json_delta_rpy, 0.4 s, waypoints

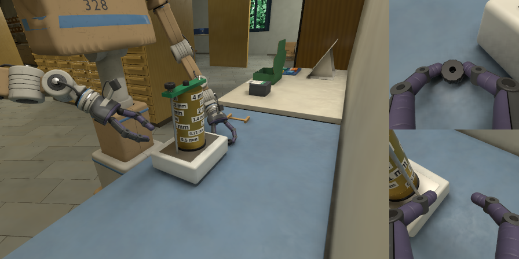R 376 -188 209, 69 44 -58, 53 -85 0, 46, tips 0 -32 146, 0 31 147. L 446 173 17, 68 -43 -59, -53 -85 0, 23, tips 0 18 145, 0 -21 146. Base. Camera 783 -530 461, -52 73 -44, 83 56 -6

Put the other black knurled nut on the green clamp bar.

{"right": {"position": {"x": 0.0, "y": -0.1, "z": -0.1}}, "left": {"position": {"x": -0.4, "y": 0.6, "z": 7.2}, "grip": 0.06, "thumb": {"thumb_x": 0.0, "thumb_y": -26.9, "thumb_z": -14.3}, "index": {"index_x": 0.0, "index_y": 40.9, "index_z": -23.3}}, "base": {"forward": -0.1, "left": 0.0, "turn_left": 0.0}}
